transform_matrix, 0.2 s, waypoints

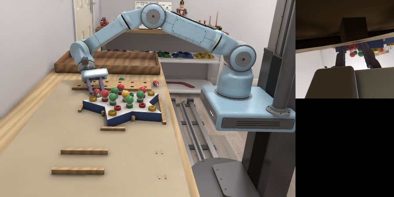R 672 130 795, -30 68 -67, -92 -39 1, 36. Base. Camera 493 1129 1181, -4 -92 -38, -100 3 3
matrix: 0.250 -0.922 -0.296 0.672 -0.622 -0.387 0.681 0.130 -0.742 0.015 -0.670 0.795; gripper: 0.036
base: 0.000 0.000 0.000

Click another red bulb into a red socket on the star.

matrix: 0.244 -0.925 -0.290 0.668 -0.624 -0.379 0.683 0.130 -0.742 0.015 -0.670 0.792; gripper: 0.000
